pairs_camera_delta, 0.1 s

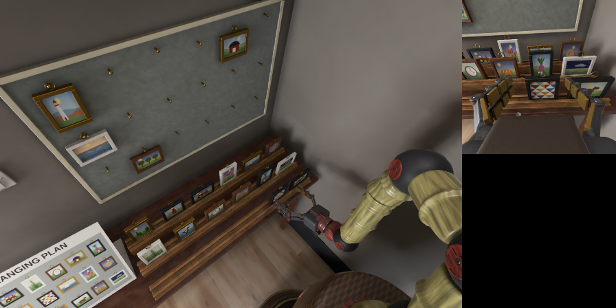R 249 186 1024, -59 -44 67, 79 -47 39, 116. Base. Camera 1037, 1 -63 -78

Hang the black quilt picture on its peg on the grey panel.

position x=+7 y=+2 z=+10 rotation rx=-0.3 ry=+0.6 rz=+0.1 | base forward=+0 left=+0 turn_left=+0.0
